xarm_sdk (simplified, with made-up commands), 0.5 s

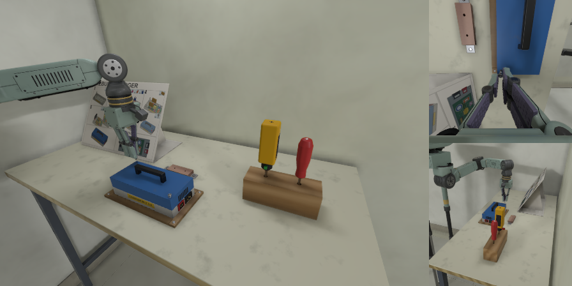R 630 147 905, 0 0 -100, -100 0 0, 8. Base. Camera 274 -333 1182, 80 42 -43, 46 -89 -3
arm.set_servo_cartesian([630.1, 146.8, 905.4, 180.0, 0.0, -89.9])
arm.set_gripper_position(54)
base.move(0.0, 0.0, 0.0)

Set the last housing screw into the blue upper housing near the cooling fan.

arm.set_servo_cartesian([629.2, 147.4, 886.9, 180.4, 0.0, -89.9])
arm.set_gripper_position(0)
base.move(-0.2, 0.1, 0.0)
